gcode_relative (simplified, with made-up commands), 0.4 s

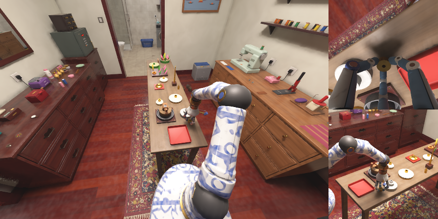R 535 -65 839, 0 0 -100, -59 80 1, 26, tips 0 -20 146, 18 11 146, -19 11 147. Base. Head -1 46. Camera -11 149 1508, 71 -1 -70, -2 -100 0

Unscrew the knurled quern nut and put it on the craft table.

G91 G1 X0.5 Y-0.1 Z-17.4 A0.4 B-0.1 C0.0 S11.7
